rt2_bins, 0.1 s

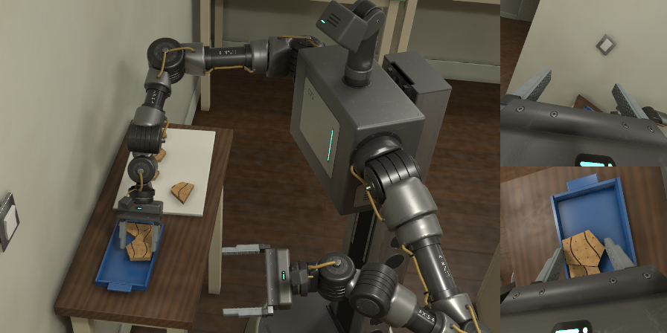R 598 -31 42, 20 46 -87, 92 -39 0, 72. L 478 386 336, 96 -28 -7, -22 -88 43, 110. Camera 734 1175 1325, -26 -72 -64, -95 31 4

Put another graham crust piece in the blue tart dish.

0 128 128 127 128 128 128 94 128 128 128 128 128 128 0
